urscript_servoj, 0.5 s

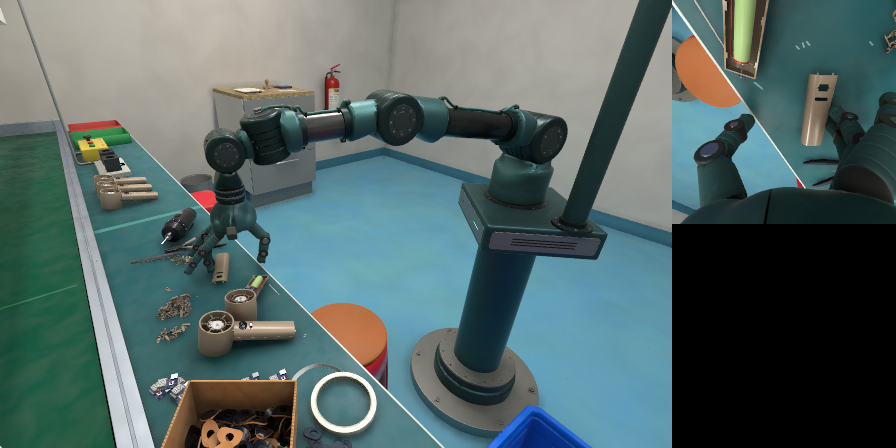R joints -29 75 28 0 77 7, 728 390 23, 0 0 -100, 93 38 0, 91, tips 0 -47 144, 35 102 129, 12 62 146, -12 62 146, -35 102 129. Camera 438 993 446, 11 -88 -46, -99 -13 1
servoj([-0.5025, 1.3144, 0.4835, -0.0048, 1.3402, 0.1198])
rq_move(72)
set_thumb([0.000, -0.047, 0.144])
set_index([0.035, 0.102, 0.129])
set_middle([0.012, 0.062, 0.146])
set_ring([-0.012, 0.062, 0.146])
set_little([-0.035, 0.102, 0.129])

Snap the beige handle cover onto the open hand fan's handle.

servoj([-0.5035, 1.2769, 0.5674, -0.0034, 1.2932, 0.1441])
rq_move(76)
set_thumb([0.000, -0.045, 0.144])
